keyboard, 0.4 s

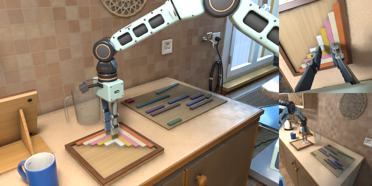R -108 439 733, -1 100 1, -65 -1 76, 26. Base. Camera 513, -1 39 92, 100 1 0

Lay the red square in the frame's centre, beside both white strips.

> d30 r7 w81 i1 e1 j1 z18
